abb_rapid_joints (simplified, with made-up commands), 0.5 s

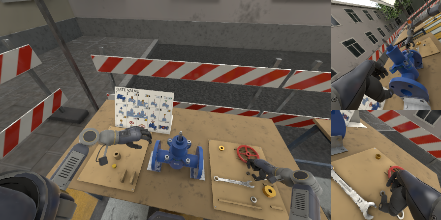R joints 78 25 -50 67 55 -68 -53, 441 -406 757, -5 19 -98, 97 25 0, 14, tips 17 26 106, 17 68 107, 7 44 74, -10 40 66, -21 39 59. L joints 97 38 -95 106 92 -64 -63, 411 166 944, 22 -40 -89, -44 78 -45, 40, tips 15 -19 124, 21 -74 125, 4 -74 125, -12 -75 122, -28 -77 109. Torso joints 626. Base. Camera 113 13 1490, 70 12 -70, 17 -99 0
T_ROB_R: MoveAbsJ [78.2,25.3,-49.9,66.8,55.3,-68.2,-52.8], v10, fine, tool0;
T_ROB_R: g_MoveTo 14.3;
T_ROB_R: Set_thumb [17.3,26.5,106.3];
T_ROB_R: Set_index [17.4,67.7,107.4];
T_ROB_R: Set_middle [6.7,43.8,73.8];
T_ROB_R: Set_ring [-9.8,40.0,65.8];
T_ROB_R: Set_little [-21.1,39.5,59.1];
T_ROB_L: MoveAbsJ [97.0,37.6,-94.8,106.2,92.4,-63.6,-62.9], v10, fine, tool0;
T_ROB_L: g_MoveTo 39.9;
T_ROB_L: Set_thumb [15.2,-19.3,124.3];
T_ROB_L: Set_index [21.0,-74.4,125.4];
T_ROB_L: Set_middle [4.1,-74.1,124.9];
T_ROB_L: Set_ring [-12.4,-74.9,122.0];
T_ROB_L: Set_little [-27.9,-77.0,109.0];
Set_torso [625.9];
Set_base [0.0,0.0,0.0];

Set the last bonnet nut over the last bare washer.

T_ROB_R: MoveAbsJ [75.8,25.6,-49.3,60.3,57.1,-64.0,-57.9], v80, fine, tool0;
T_ROB_R: g_MoveTo 14.2;
T_ROB_R: Set_thumb [17.3,26.7,106.3];
T_ROB_R: Set_index [17.4,67.8,107.5];
T_ROB_R: Set_middle [6.7,43.8,73.9];
T_ROB_R: Set_ring [-9.9,39.9,65.8];
T_ROB_R: Set_little [-20.8,39.5,59.3];
T_ROB_L: g_MoveTo 40.0;
T_ROB_L: Set_thumb [15.4,-19.6,123.8];
T_ROB_L: Set_index [21.0,-74.3,125.2];
T_ROB_L: Set_middle [4.1,-73.9,124.7];
T_ROB_L: Set_ring [-12.4,-74.8,122.0];
T_ROB_L: Set_little [-27.9,-76.8,109.0];
Set_base [-0.1,-0.1,0.0];
